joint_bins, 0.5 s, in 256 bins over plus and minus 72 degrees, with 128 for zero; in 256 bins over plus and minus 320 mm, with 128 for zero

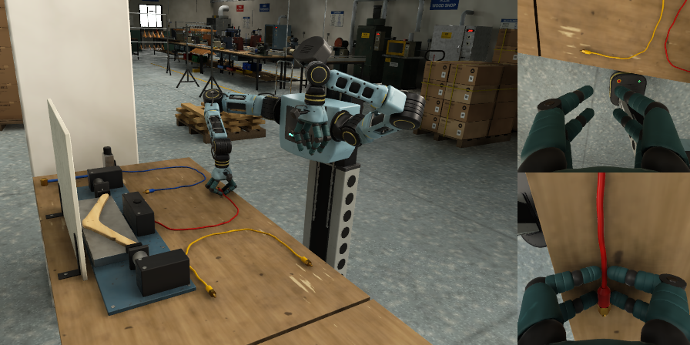R joints 98 59 -125 126 76 -65 81, 357 -212 771, 0 -1 -100, 98 -19 0, 5, tips 19 -10 108, 19 11 108, -19 15 108, -19 -14 108. L joints 150 63 -121 105 -60 107 -51, 393 309 1121, 0 0 -100, 0 -100 0, 28, tips 19 22 131, 19 -22 131, -19 -22 131, -19 22 131. Torso joints 630. Base. Camera 1291 1125 1466, -61 -72 -34, -77 64 4

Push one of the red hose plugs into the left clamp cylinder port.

128 128 128 128 128 128 128 0 128 131 126 128 124 125 128 124 125 128 132 125 128 128 128 128 128 128 128 64 128 128 128 128 128 128 128 128 128 128 128 128 128 128 128 128
